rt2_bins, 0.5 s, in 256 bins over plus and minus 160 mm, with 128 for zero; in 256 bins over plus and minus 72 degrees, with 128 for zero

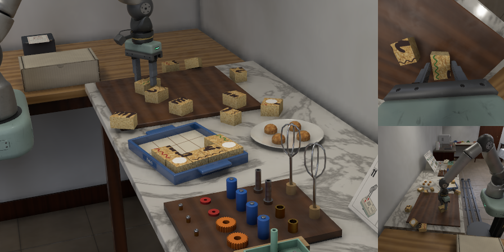R 497 186 851, 0 0 -100, -55 83 0, 53. Base. Camera 112 -1574 1441, 26 89 -38, 95 -30 -5

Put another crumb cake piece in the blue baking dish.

0 128 128 126 128 128 128 156 128 128 128
